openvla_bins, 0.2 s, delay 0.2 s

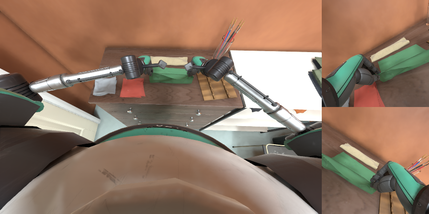R 154 -182 571, -15 24 96, -1 -97 25, 0, tips 15 37 126, 22 49 125, 4 48 126, -13 47 122, -28 49 109. L -55 -181 563, 15 26 95, 1 97 -26, 0, tips 14 -39 125, 22 -50 126, 4 -48 125, -13 -47 122, -28 -49 109. Base. Head 6 66. Camera 719, 0 -38 -93

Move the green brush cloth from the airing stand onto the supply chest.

127 141 133 133 127 127 0 128 128 128 128 128 128 128 128 128 128 128 128 128 128 128 127 143 133 132 127 127 0 128 128 128 128 128 128 128 128 128 128 128 128 128 128 128 128 128 128 128 128
